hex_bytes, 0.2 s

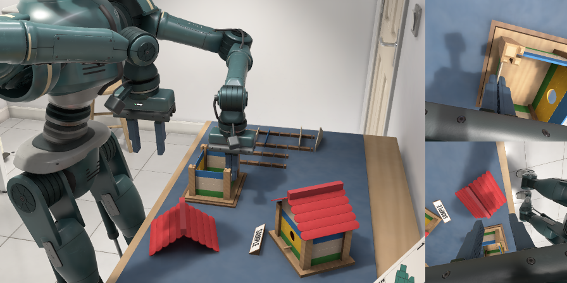R -131 430 859, 2 100 9, -97 0 23, 40. L 44 617 1069, 0 100 0, -97 0 23, 1. Base. Camera 1513, 0 44 90, 100 1 0

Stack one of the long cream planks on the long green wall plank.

800800800800800800A1E8007FD82A800800800FFF800800800
